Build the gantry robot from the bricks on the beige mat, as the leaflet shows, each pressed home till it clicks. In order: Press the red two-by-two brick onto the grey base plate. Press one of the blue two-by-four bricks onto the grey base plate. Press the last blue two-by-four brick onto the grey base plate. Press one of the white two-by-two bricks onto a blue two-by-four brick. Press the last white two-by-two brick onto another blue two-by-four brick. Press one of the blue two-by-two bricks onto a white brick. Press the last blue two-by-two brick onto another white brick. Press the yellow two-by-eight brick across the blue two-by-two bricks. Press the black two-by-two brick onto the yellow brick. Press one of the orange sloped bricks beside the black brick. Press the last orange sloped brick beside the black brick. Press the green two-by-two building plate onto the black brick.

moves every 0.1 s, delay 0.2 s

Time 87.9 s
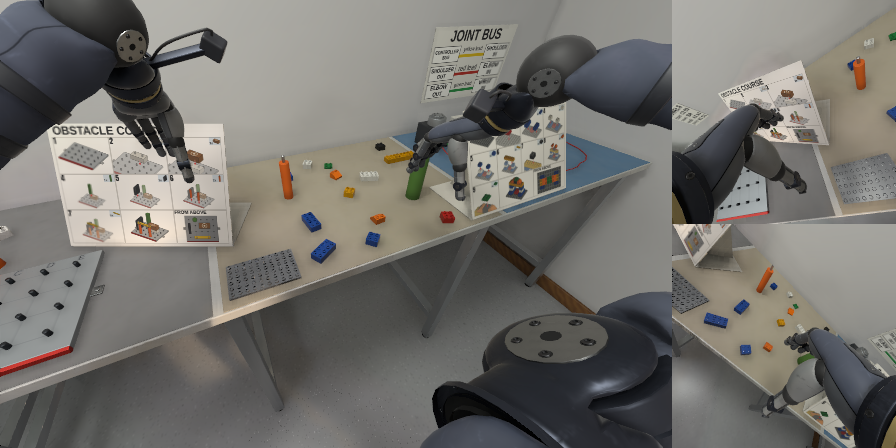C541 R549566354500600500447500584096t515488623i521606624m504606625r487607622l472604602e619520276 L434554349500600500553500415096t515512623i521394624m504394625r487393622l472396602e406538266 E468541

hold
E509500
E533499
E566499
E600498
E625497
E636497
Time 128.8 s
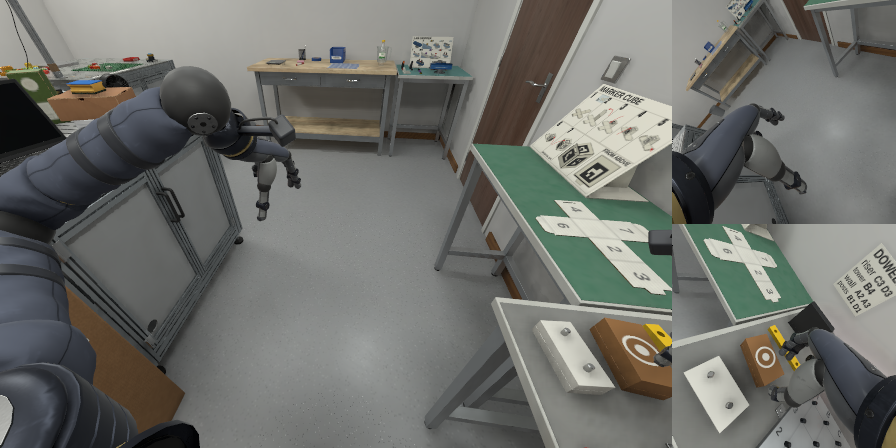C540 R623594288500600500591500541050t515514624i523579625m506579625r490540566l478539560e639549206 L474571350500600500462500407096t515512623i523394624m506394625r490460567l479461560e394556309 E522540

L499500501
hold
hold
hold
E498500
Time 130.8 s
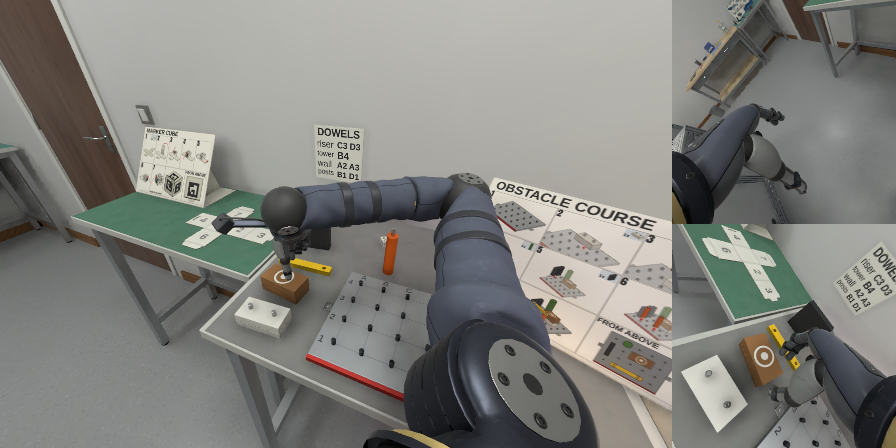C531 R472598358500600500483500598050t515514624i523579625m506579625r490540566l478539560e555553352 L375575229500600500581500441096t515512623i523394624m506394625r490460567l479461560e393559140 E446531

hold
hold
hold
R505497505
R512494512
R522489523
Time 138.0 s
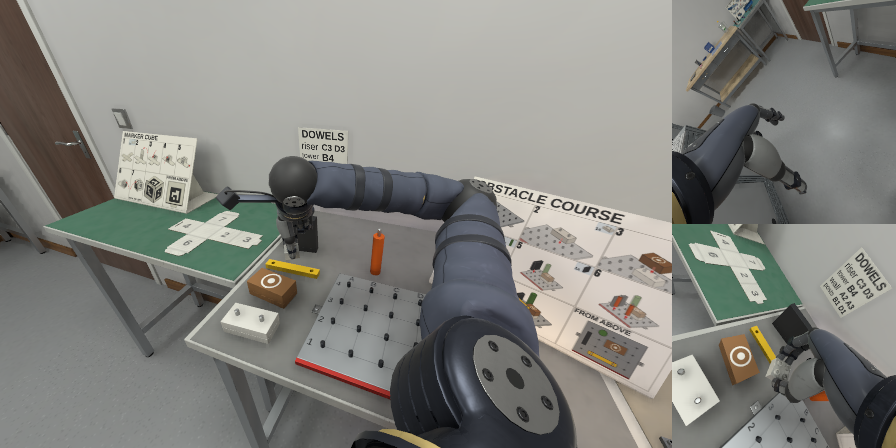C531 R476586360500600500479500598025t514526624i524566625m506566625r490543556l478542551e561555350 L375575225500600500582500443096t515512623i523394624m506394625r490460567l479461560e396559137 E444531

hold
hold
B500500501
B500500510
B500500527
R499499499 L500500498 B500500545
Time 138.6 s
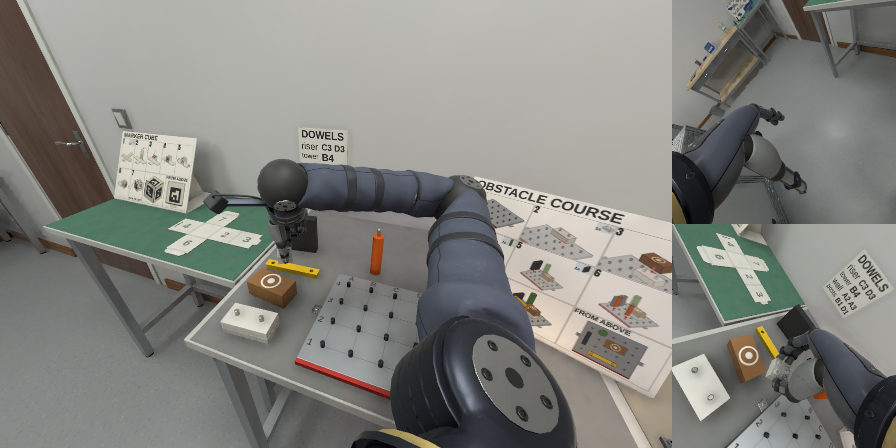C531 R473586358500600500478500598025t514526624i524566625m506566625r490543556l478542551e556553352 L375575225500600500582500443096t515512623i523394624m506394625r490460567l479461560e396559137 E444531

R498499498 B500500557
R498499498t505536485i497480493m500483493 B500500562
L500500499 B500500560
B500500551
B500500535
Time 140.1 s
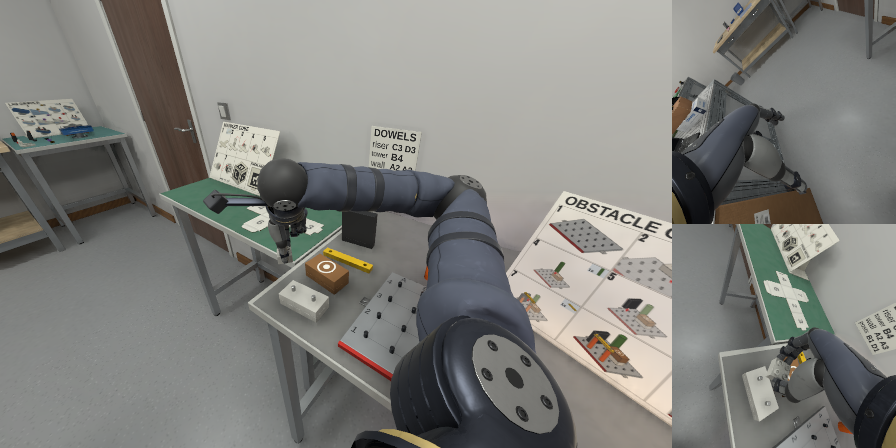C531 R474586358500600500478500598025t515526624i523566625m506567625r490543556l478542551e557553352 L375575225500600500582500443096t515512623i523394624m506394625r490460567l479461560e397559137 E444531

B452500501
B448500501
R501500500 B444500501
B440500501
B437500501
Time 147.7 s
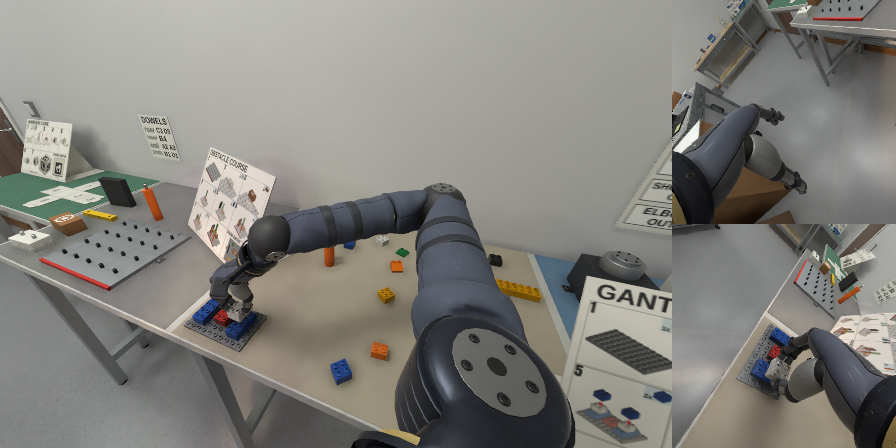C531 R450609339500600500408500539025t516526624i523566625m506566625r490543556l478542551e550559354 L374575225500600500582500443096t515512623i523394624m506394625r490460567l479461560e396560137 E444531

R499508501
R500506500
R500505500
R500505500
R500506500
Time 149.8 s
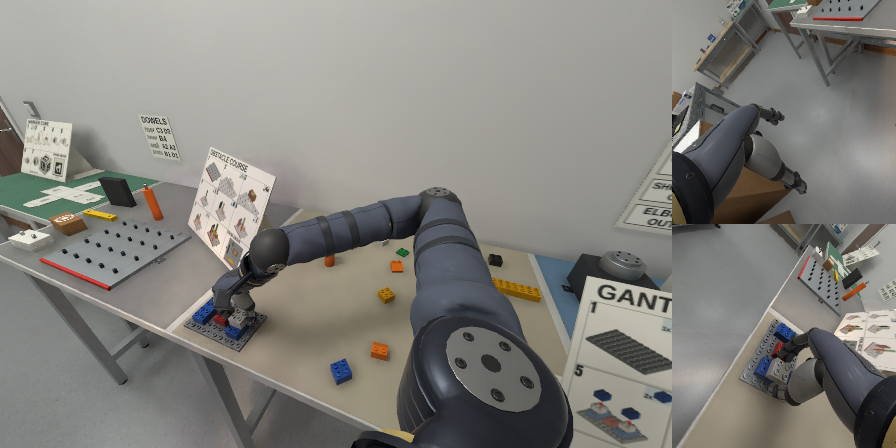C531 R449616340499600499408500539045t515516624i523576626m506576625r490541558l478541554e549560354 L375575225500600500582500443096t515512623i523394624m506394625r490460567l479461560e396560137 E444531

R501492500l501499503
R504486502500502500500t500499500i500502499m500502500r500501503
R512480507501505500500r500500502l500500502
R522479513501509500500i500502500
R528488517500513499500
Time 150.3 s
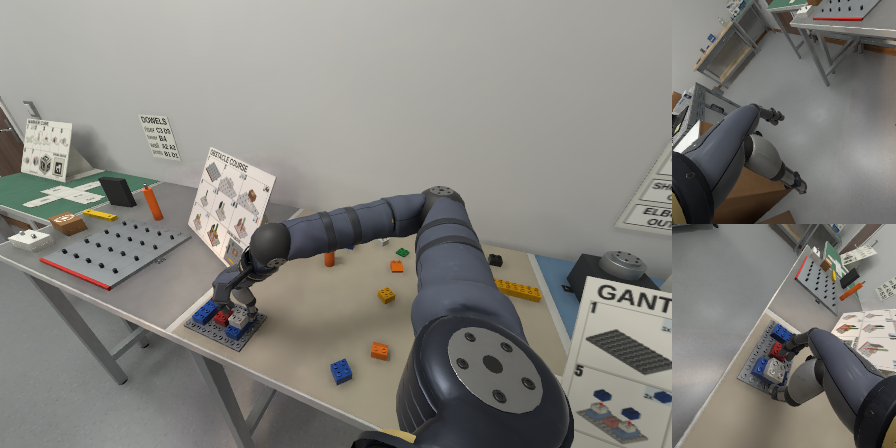C531 R450612340499600499409500541048t515515624i523578625m506578625r490541564l479539558e550560354 L375576225500600500582500443096t515512623i523394624m506394625r490460567l479461560e396560137 E444531

R528497516500513499500r500499501
R520501512500508499500
R512501507
R505500503500501500500
R501500501
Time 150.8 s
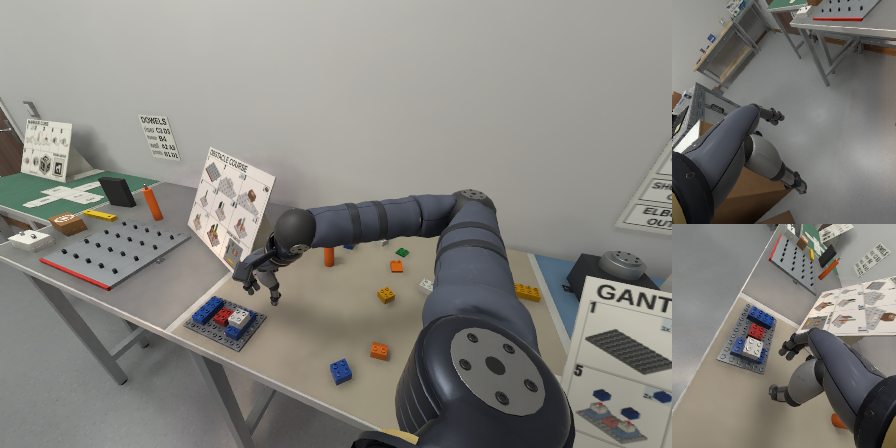C531 R462608348500600500417500556050t515515624i523580626m506579625r490540566l478539559e562560350 L374575225500600500582500443096t515512623i523394624m506394625r490460567l479461560e396560137 E444531

hold
hold
L500499500
R500496500e499496499 L500496500
R500491500e499489500 L500491500e500492500
R500485500e500483500 L500485500e500485500
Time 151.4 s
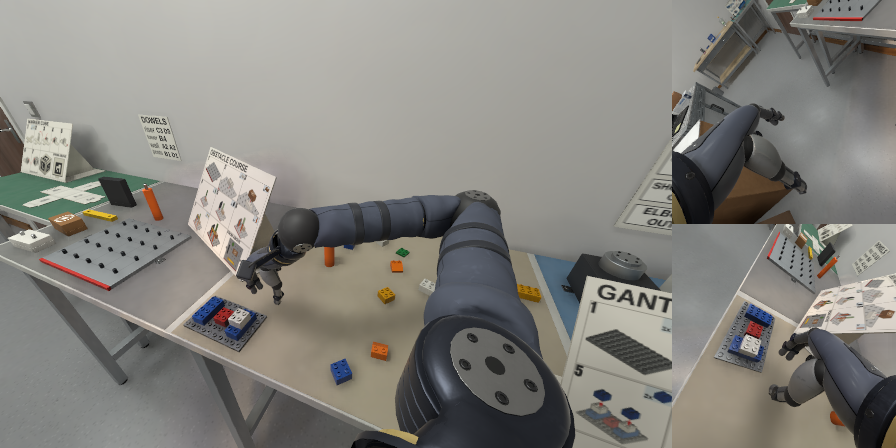C531 R463608348500600500418500557050t515515624i523580626m506579625r490540566l478539559e563560349 L375575225500600500582500443096t515512623i523394624m506394625r490460567l479461560e396560137 E444531

R500480500e500479500 L501480500e500480500
R500475500e500476500 L501476500e500476500
R500471500e500475500 L500472500e499474501
R500471499e500476500 L500471499e499475502
R500475499e500477500 L500474499e499477501
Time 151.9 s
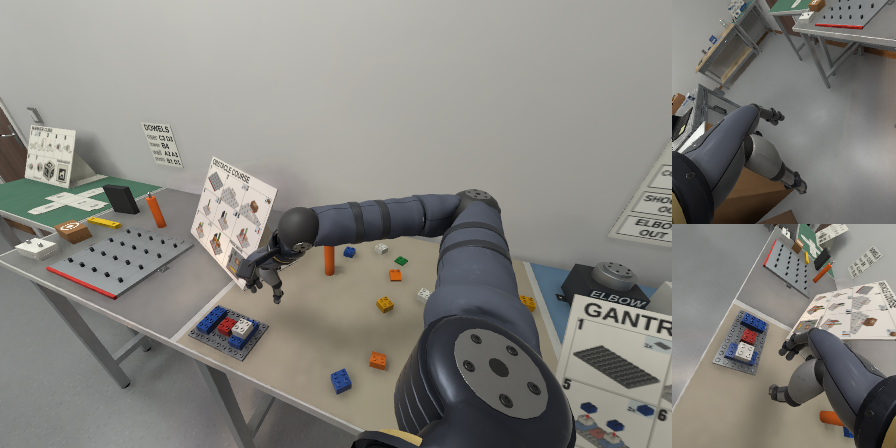C531 R463607348500600500418500557050t515515624i523580626m506579625r490540566l478539559e563561349 L375575225500600500582500443096t515512623i523394624m506394625r490460567l479461560e396561137 E444531

R500478500e500477500 L500478500e500478500
R500477500e500477500 L500477500e500477500
R500477500e500477500 L500477500e500477500
R500477500e500477500 L500477500e500477500
R500478500e500477500 L500478500e500477500
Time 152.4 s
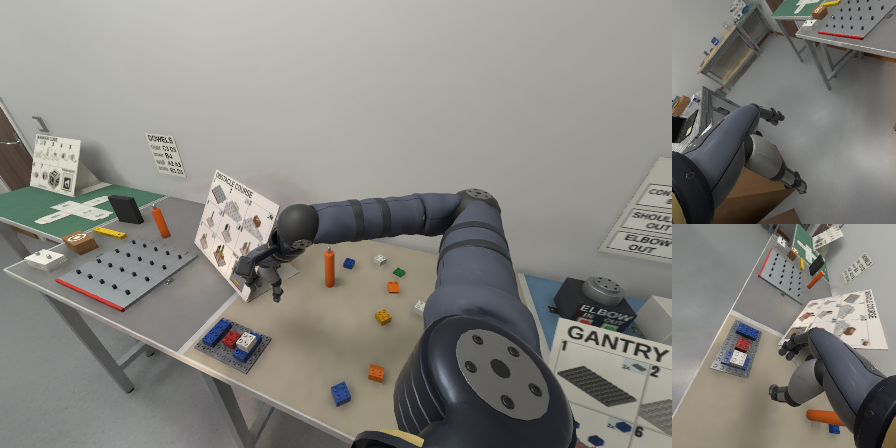C531 R463606348500600500418500557050t515515624i523580626m506579625r490540566l478539559e563560349 L375573225500600500582500443096t515512623i523394624m506394625r490460567l479461560e396561137 E444531

R500477500e500477500 L500477500e500477500
R500477500e500477500 L500477500e500477500
R500478500e500477500 L500478500e500477500
R500477500e500477500 L500477500e500477500
R501477500e500478500 L500477500e500477500
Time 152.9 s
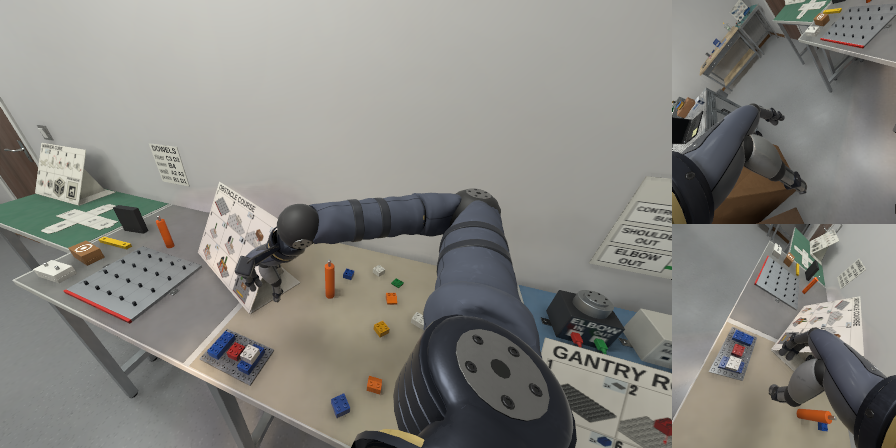C531 R463606348500600500418500557050t515515624i523580626m506579625r490540566l478539559e563560349 L375574225500600500582500443096t515512623i523394624m506394625r490460567l479461560e396561138 E444531

R500478500e500478500 L500478500e500478499
R500483500e500478500 L500483500e501479498
R500488500e500483500 L500488500e502484497
Re500491500 Le502492498
hold
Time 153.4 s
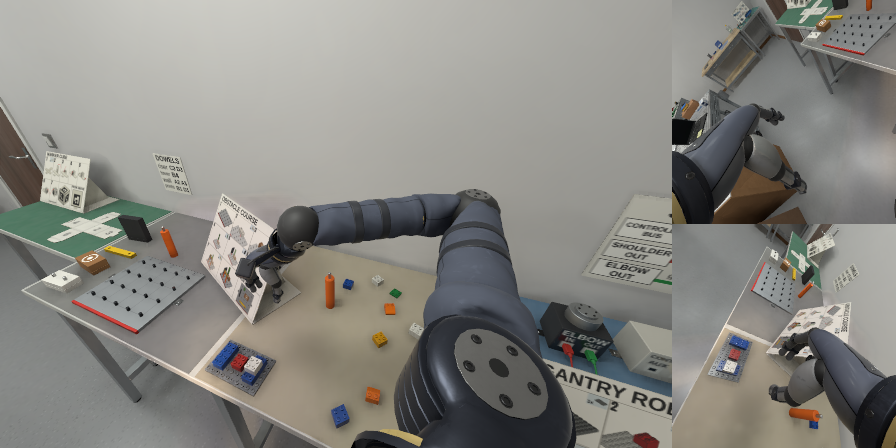C531 R463607348500600500418500557050t515515624i523580626m506579625r490540566l478539559e563560349 L374575225500600500582500443096t515512623i523394624m506394625r490460567l479461560e396561137 E444531

R500499500 L500499500
hold
hold
R505501504500503500500
R512504510500507500500
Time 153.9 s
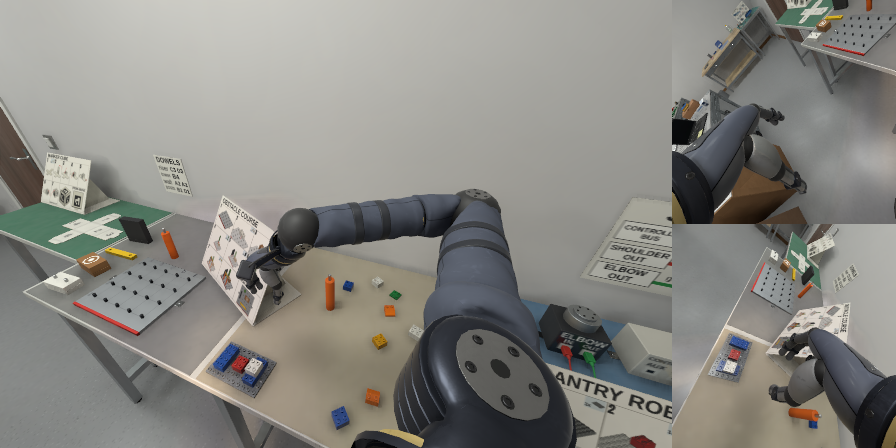C531 R463608348500600500418500557050t515515624i523580626m506579625r490540566l478539559e563559349 L375575225500600500582500443096t515512623i523394624m506394625r490460567l479461560e396560137 E444531

R522510520500514500500
R532515528500520500500
R540518534500525500500
R544519538500528500500
R545520540501529500500
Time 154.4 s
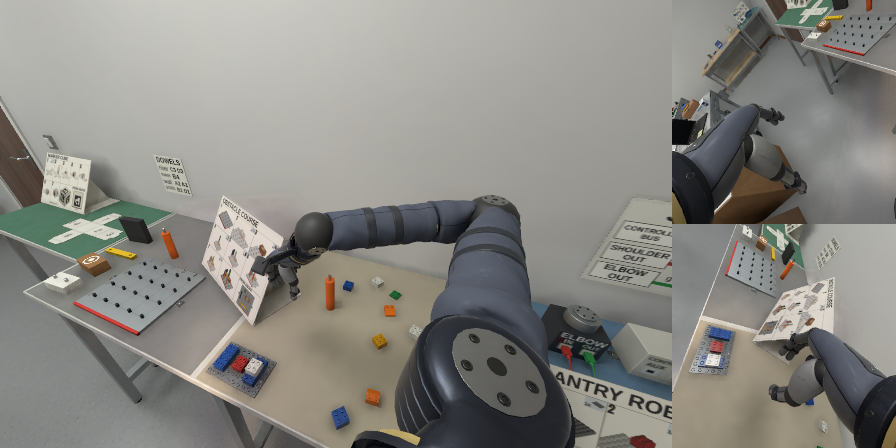C531 R474613358500600500433500574050t515515624i523580626m506579625r490540566l478539559e570561346 L375575225500600500582500443096t515512623i523394624m506394625r490460567l479461560e396560137 E444531

R545520539501529499500
R545521539500529499500
R545521540500529500500e510502491
R544521540501529500500e506503494
R544521540501529500500e501502498
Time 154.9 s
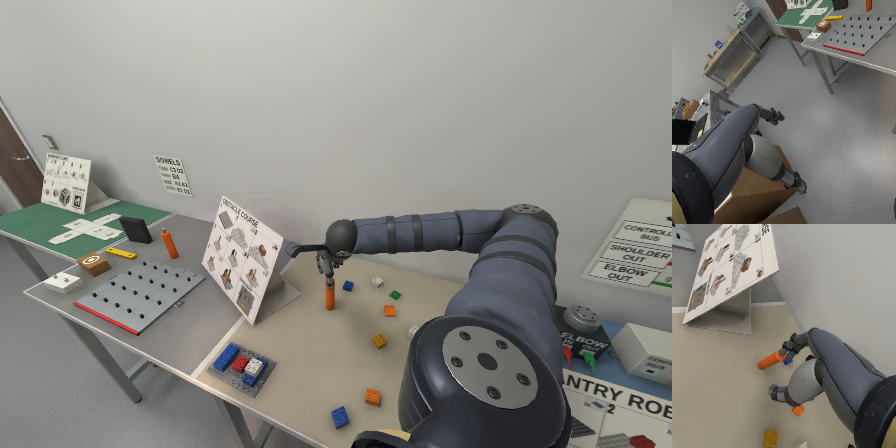C531 R498624379500600500481500598050t515515624i523579626m506579625r490540566l478539559e581561339 L375575225500600500582500443096t515512623i523394624m506394625r490460567l479461560e396560137 E444531

R543523540500529499500e496500502
R541526539500529499500
R539528539500529500500
R538531539501529500500
R536533539501529499500
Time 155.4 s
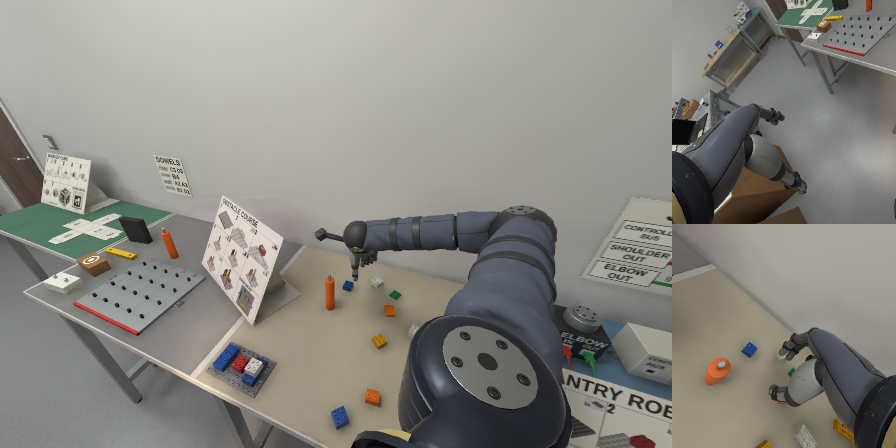C531 R521636400500600500534500594050t515515624i523579626m506579625r490540566l478539559e581562339 L374575225500600500582500443096t515512623i523394624m506394625r490460567l479461560e396560137 E444531

R534533538501528499500
R529530533500524500500
R523524526500519500500
R515517518501512500500
R509510511501505500500
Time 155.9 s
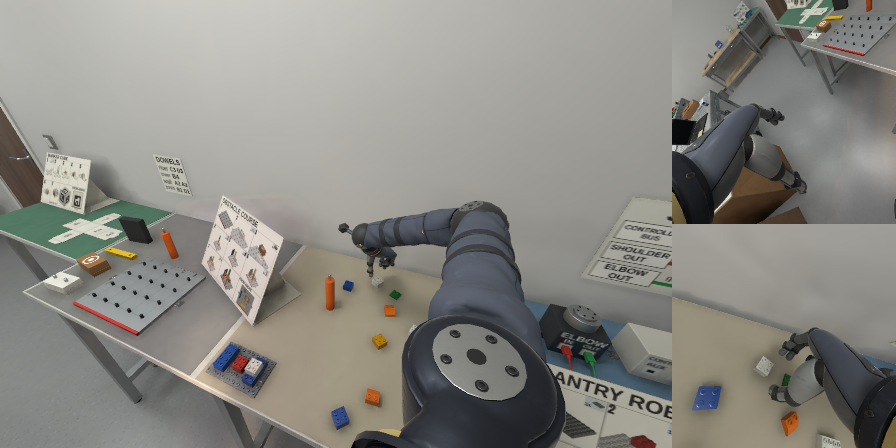C531 R539653419500600500574500567050t515515624i523579626m506579625r490540566l478539559e567564347 L375575225500600500582500443096t515512623i523394624m506394625r490460567l479461560e396560137 E444531

hold
R501501501
hold
hold
hold
R498504499
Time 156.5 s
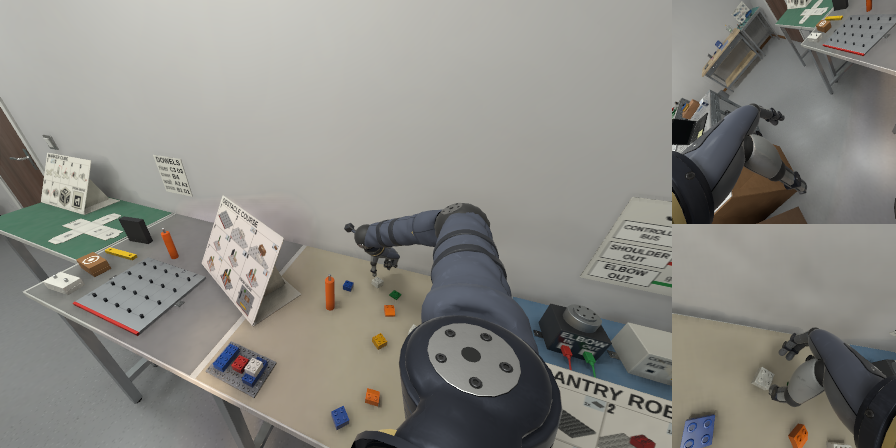C531 R542657424500600501579500561050t515515624i523579626m506579625r490540566l478539559e561567350 L375575225500600500582500443096t515512623i523394624m506394625r490460567l479461560e396560137 E444531

R497509498500501500500
R497517498e487502505
R497522499t500504500i500496500m500496500e483504506
R497521500499500500500t501505500i500497500m500498500e484507505
R499518500t501517498i500492499m500493499r500500498l501501498e488509503
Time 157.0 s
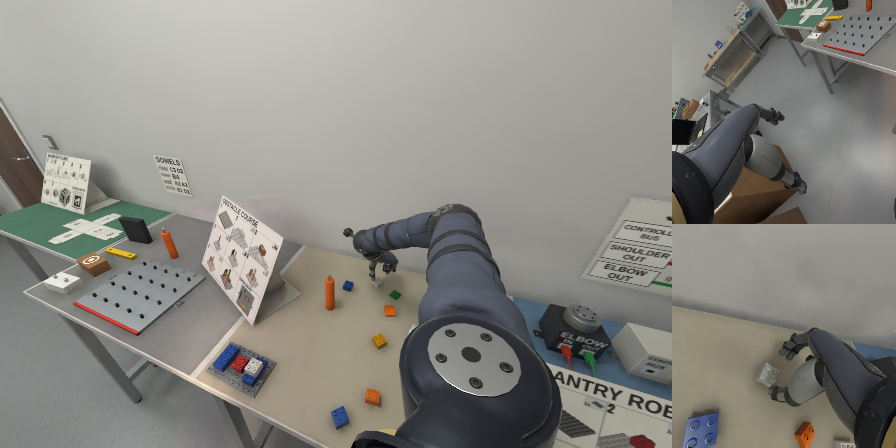C531 R541662423500600501579500561050t515515624i523579626m506579625r490540566l478539559e558567351 L374575225500600500582500443096t515512623i523394624m506394625r490460567l479461560e396560137 E444531

R500512500t500504500i500497500m500498500r499500500l501500500
R500507499t501514497i499491498m500492498r500500498l500501499
Rt500493501i500502500m500501501r500500501l500500501
R500501500m500502501l500500501
Rt500501500i500500501m500500501
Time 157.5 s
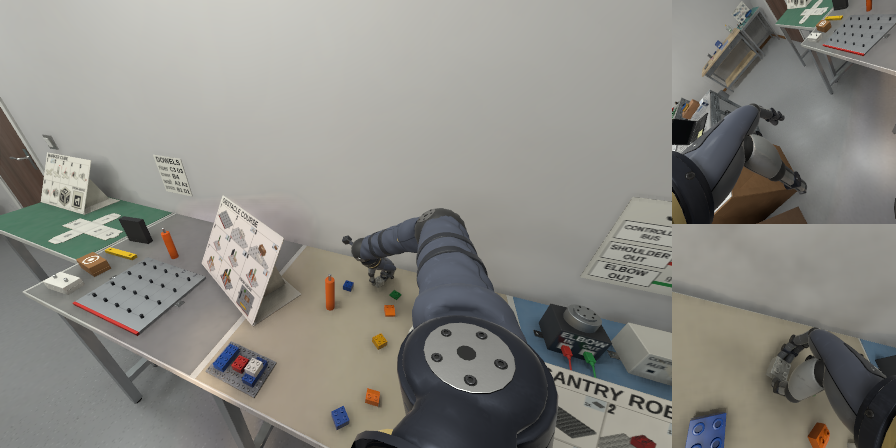C531 R541669423500600499579500561029t516527623i523571625m506572624r490540565l479539558e553571353 L375575225500600500582500443096t515512623i523394624m506394625r490460567l479461560e396560137 E444531

Rt501520496i499490499m500491498r500500498l500500499
Rt503534489i499483496m499484495r500500497l501500497
Rt500497501i501500500m500500501r500500501l500500501
Rt500510497i500493498m500493498r500500501l501500500
Rt502523491i499486496m500487495r500501498l500501499
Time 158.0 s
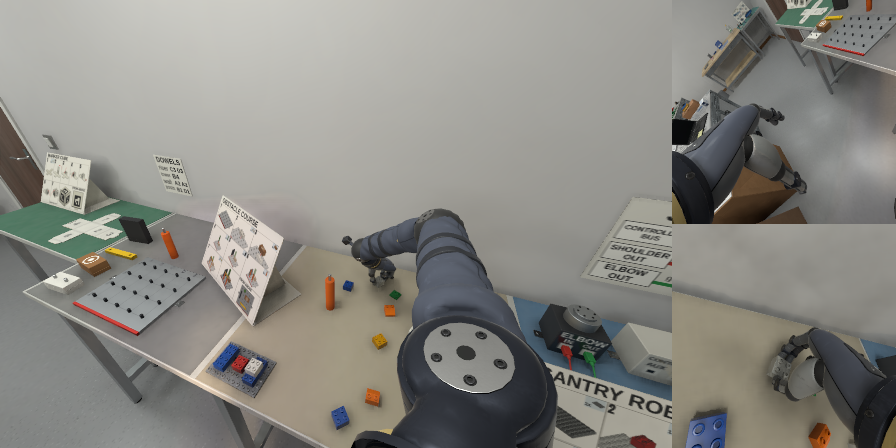C531 R541669423500600499579500561026t516529623i523570625m506571625r490540563l479539557e552571353 L375575225500600500582500443096t515512623i523394624m506394625r490460567l479461560e396560137 E444531

Rt504534486i498482495m499483493r500500497l501500497
Rr500500497l501500497
Rt504533486i498482495m499483494r500500497l501501498
Rl500501498
Rr500500497l500500498
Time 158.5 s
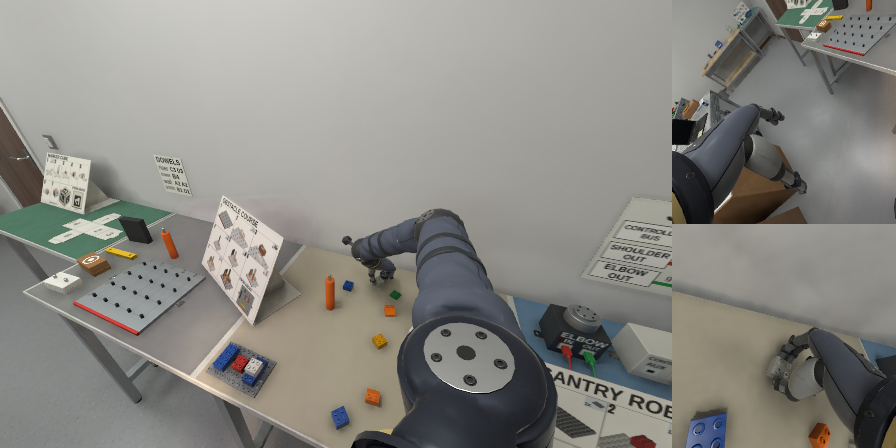C531 R541669423500600499579500561026t516529623i524569625m506570625r490540562l479539556e552571353 L375575225500600500582500443096t515512623i523394624m506394625r490460567l479461560e396560137 E444531

R500498500r500501497l500500498
R499493499
R498486496500499500500
R491478485500495500500m499483493r500501498l500501498
R484472473500489500500
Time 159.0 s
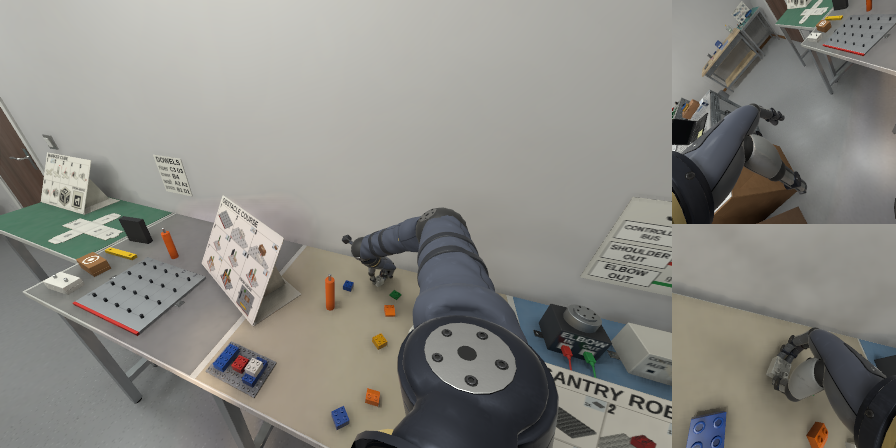C531 R540667422500600499579500561026t516529623i524569625m507570625r490541558l479540553e553570352 L375575225500600500582500443096t515512623i523394624m506394625r490460567l479461560e396560137 E444531

R476473460500482500500
R471478452500477500500
R468482448500475500500
R466484448500475500500
R466486448499475500500
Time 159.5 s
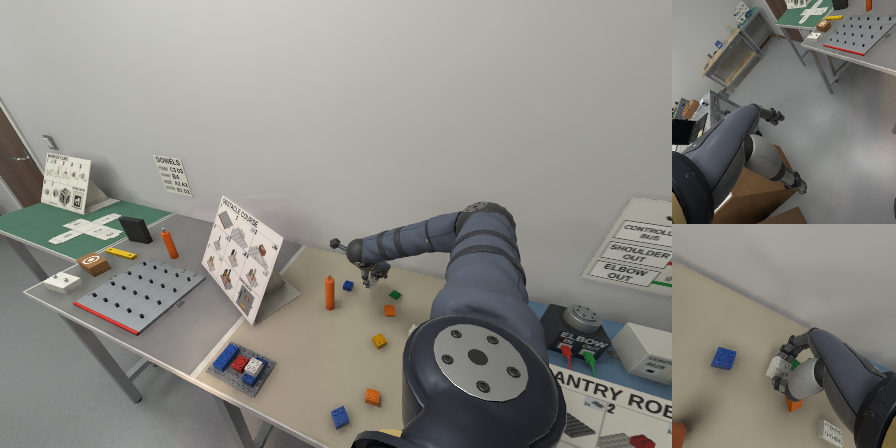C531 R529655404500600500559500581025t516529623i524569625m507570625r490542556l478541551e569564346 L374575225500600500582500443096t515512623i523394624m506394625r490460567l479461560e396560137 E444531

R467486448499474500500
R468486447499474500500
R467486447499475500500
R466487448499475500500
R463488451499475500500
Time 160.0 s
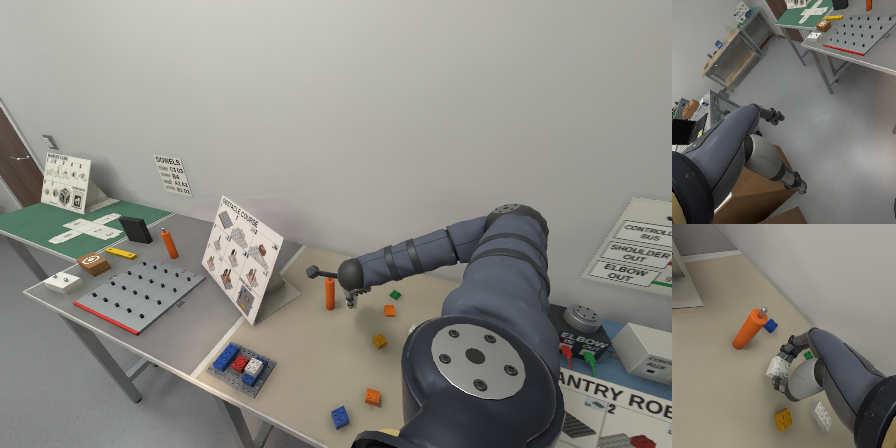C531 R512647377501600500516499599025t516529624i524569625m507570625r490542556l478541551e579562340 L375575225500600500582500443096t515512623i523394624m506394625r490460567l479461560e396560137 E444531

R458491456499475500500
R451495462499475500500
R445501472499474501500e461507523
R442507481500475500500t505534485i497482495r499501500l500501500e454505523
R439510491500475500500e450503521
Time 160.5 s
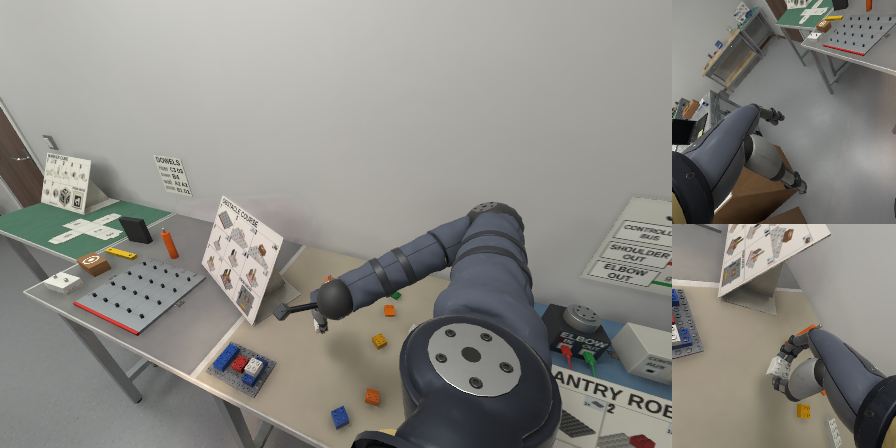C531 R489642353501600500470500595025t516529624i524569625m507570625r490542556l478541551e572563345 L374575225500600500582500443096t515512623i523394624m506394625r490460567l479461560e396560137 E444531

R439514495499475500500
R439515499499475501500
R439515499500475501500
R439514500500475501500e451504506
R441514500500476501500e450502503
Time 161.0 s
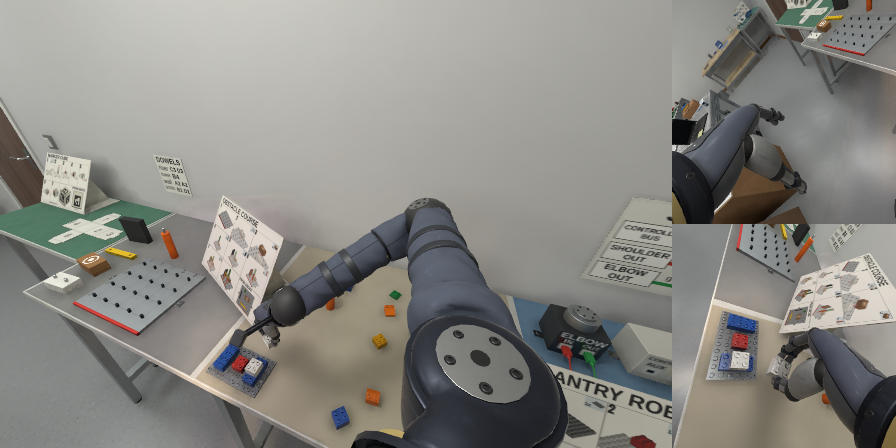C531 R457649349502600500430501572025t517529623i523570625m507569625r490543556l478542551e546566355 L375575225500600500582500443096t515512623i523394624m506394625r490460567l479461560e396560137 E444531

R448512500500479501500e455502500
R458510500500483501500e463502498
R472506501500490501500
R484504501500496501500
R493502501
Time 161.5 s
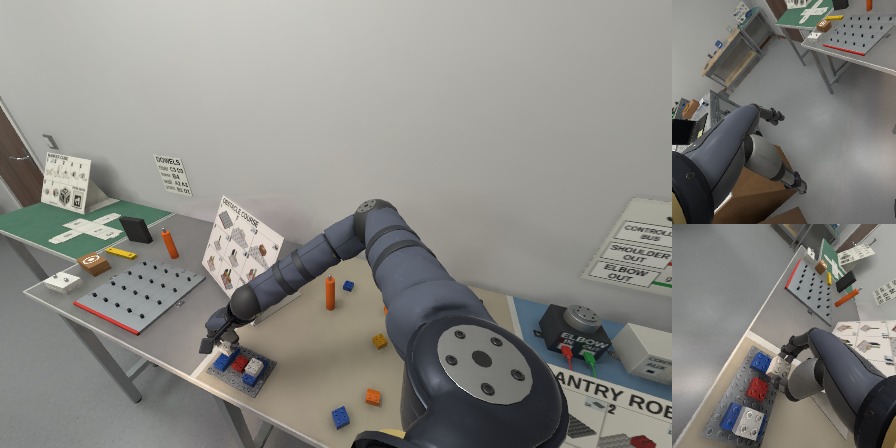C531 R430655348501600501409501541025t517529623i523570625m507569625r490543556l478542551e522567356 L375575225500600500582500443096t515512623i523394624m506394625r490460567l479461560e397560137 E444531

hold
hold
Rt503533485
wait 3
R502506501499499501500
R503511501499497501500
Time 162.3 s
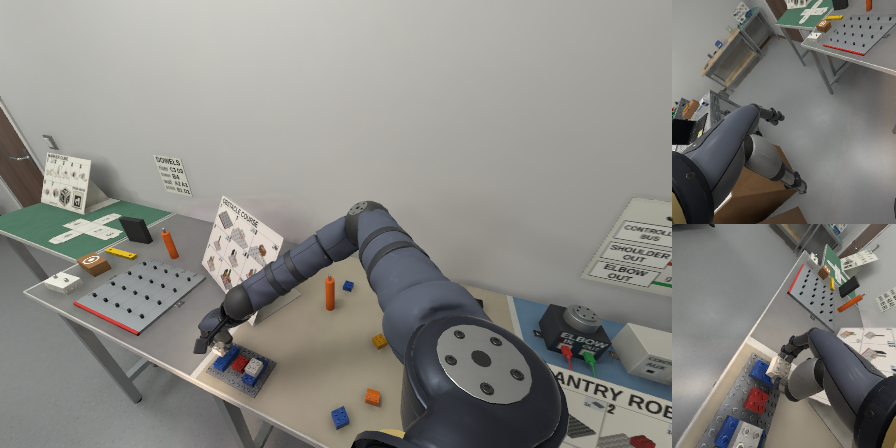C531 R427656349501600501408500539025t517529623i523570625m507569625r490543556l478542551e518568355 L375575225500600500582500443096t515512623i523394624m506394625r490460567l479461560e396560137 E444531

R503514501
R501512501499499501500
R500509500
R499505500
R500505500
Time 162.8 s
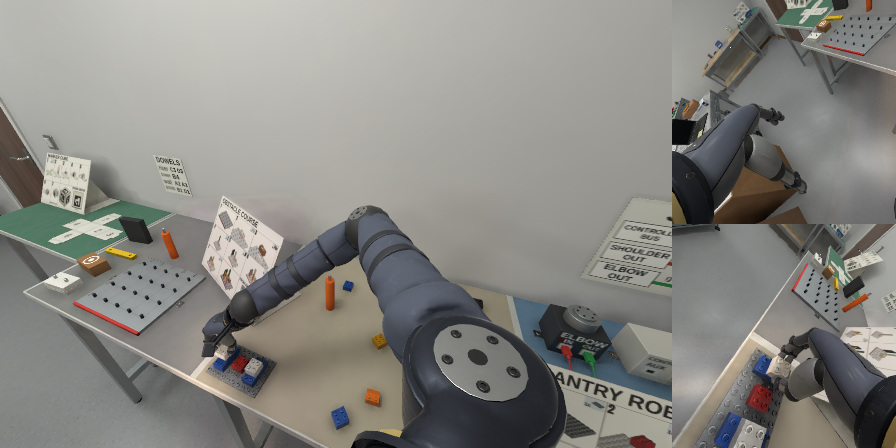C531 R428661349499600499407500537025t517529623i523570625m507569625r490543556l478542551e518571355 L375575225500600500582500443096t515512623i523394624m506394625r490460567l479461560e396560137 E444531

R500506500t502533485
R500508500
R501509500
R501509501
hold
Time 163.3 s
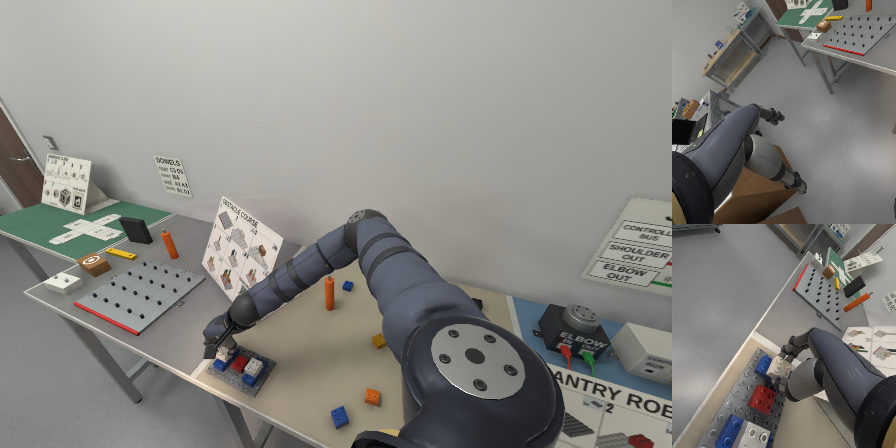C531 R427663349498600499407499537025t516529623i523570625m506569624r490543556l478542551e517573355 L374575225500600500582500443096t515512623i523394624m506394625r490460567l479461560e396560137 E444531

hold
R501504500t501518495i499491498m500492498
R501502500t500499500i500499500m500499500
R500501500500499499500t500498500i500501500m500501500
Rt500498500i500503500m500503500
Rt500498500i500504500m500504500
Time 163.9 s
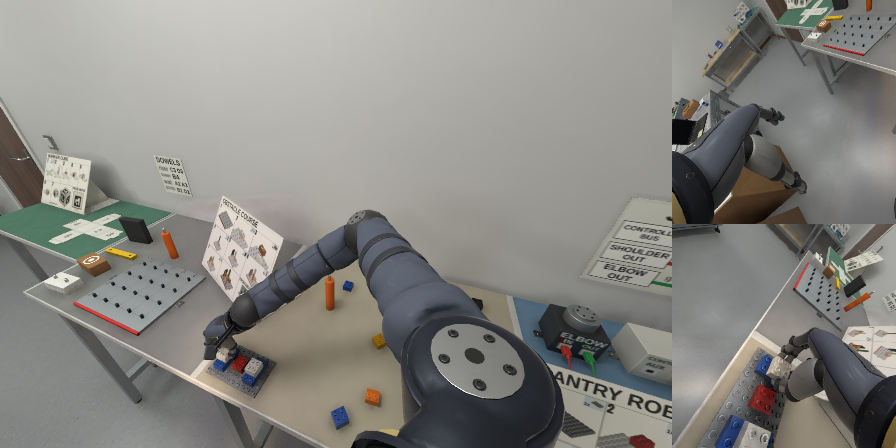C531 R427663349499600499407499537028t516527624i523570625m506570625r490543556l478542551e518573355 L375575225500600500582500443096t515512623i523394624m506394625r490460567l479461560e396560137 E444531

R501500500t500490500i500508500m500508500r500499502l500499501
Ri500506500m500506500r500498504l501498505
Rt499493500i501502500m500503500r500499503l500499503
R500498500t499497501r500499506l501499505
R501492500i501499500l501499504
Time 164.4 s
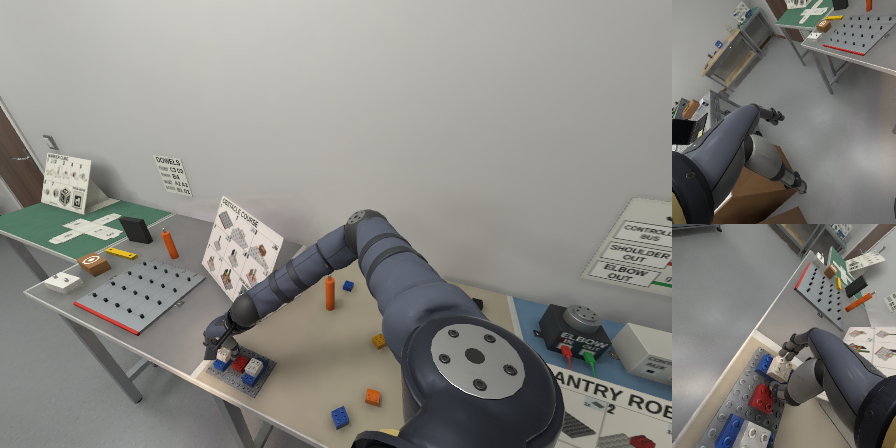C531 R428664349499600499407500536045t516518624i523578625m507578625r490541559l478540554e518573355 L375575225500600500582500443096t515512623i523394624m506394625r490460567l479461560e396560137 E444531

R504485502t500498501i500502500m500502501r500499505e504489502
R515475507r500500502l500499502e518481504
R529469513t500499500r500500502e535476505
R543468519500501500500l500500501 Le500501500
R551472523
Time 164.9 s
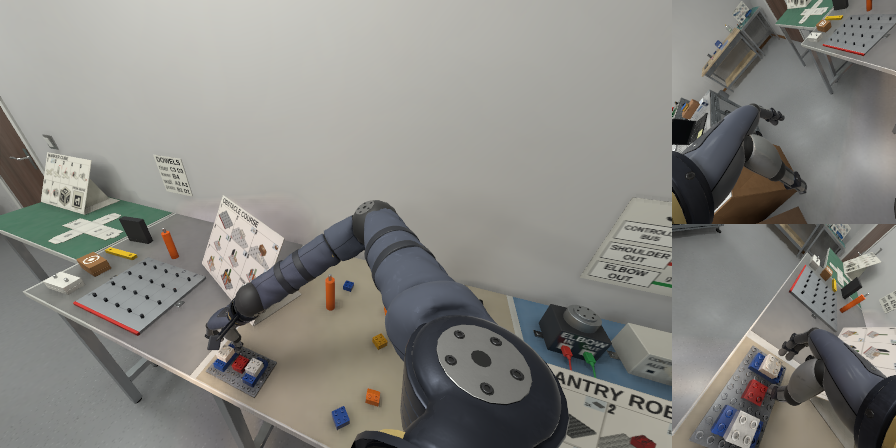C531 R432656351499600499407500536050t515515625i524579625m507579626r490540565l479539559e522568356 L375575225500600500582500443096t515512623i523394624m506394625r490460567l479461560e397559137 E444531

R554474525e563491492
R556478525e566501486
R555477525500500499500
R555477525
R555477525
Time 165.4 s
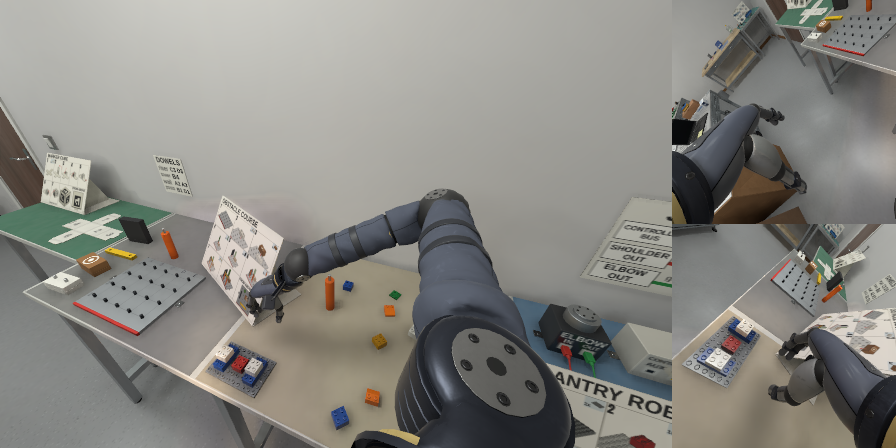C531 R459642363499600500407499537050t515514625i524579625m507579626r490540566l478539559e552561353 L374575225500600500582500443096t515512623i523394624m506394625r490460567l479461560e396560137 E444531

R555478526500501499500
R555478526
R555478526e538513469
R555478526
R554482528
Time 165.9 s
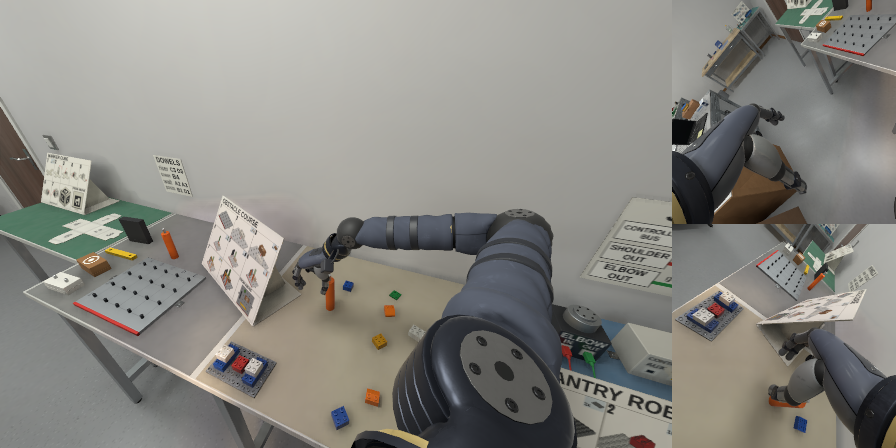C531 R488629377500600500408500538050t515514625i524579625m507579626r490540566l478539559e580564339 L374575225500600500582500443096t515512623i523394624m506394625r490460567l479461560e396560137 E444531

R550494534
R543508540e502505497
R529527543
R514541542
R503547538501501499500
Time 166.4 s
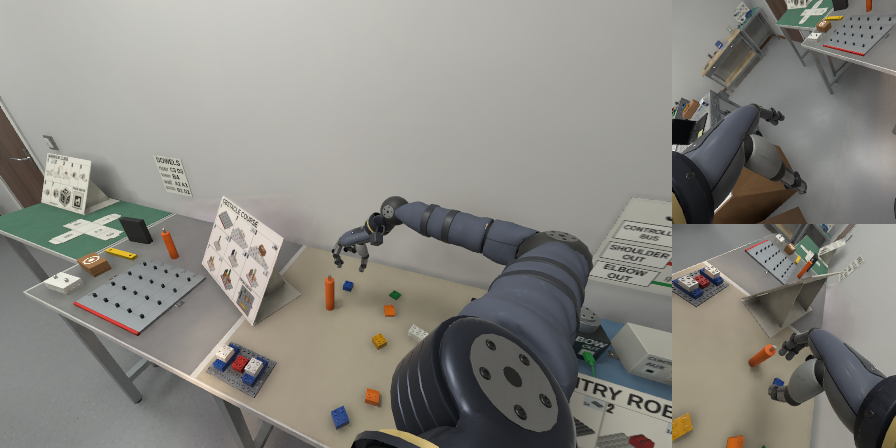C531 R514627395499600499408500538050t515514625i524579625m507579626r490540566l478539559e590569330 L374575225500600500582500443096t515512623i523394624m506394625r490460567l479461560e396560137 E444531

R497547533
R497543529
R498538527
R498529521
R498520513e477510510 Le499500500
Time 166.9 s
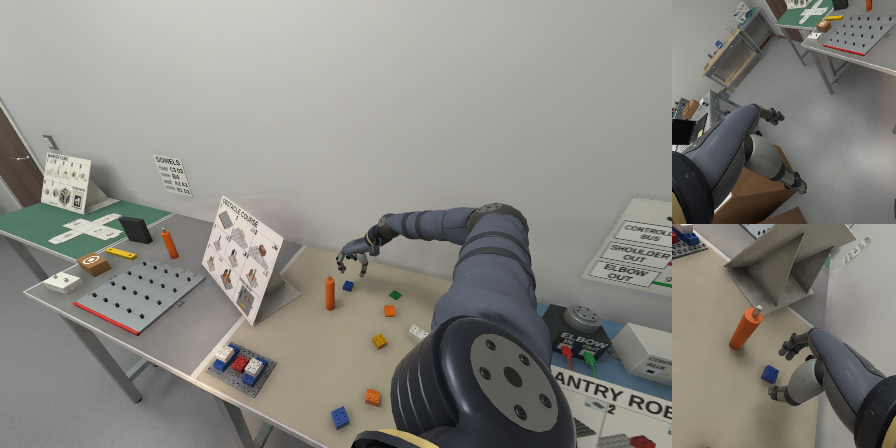C531 R515650413500600499408500539050t515514625i524579625m507580626r490540566l478539559e573564344 L375575225500600500582500443096t515512623i523394624m506394625r490460567l479461560e396560137 E444531

R498510506
R500504501
R499499500
hold
hold
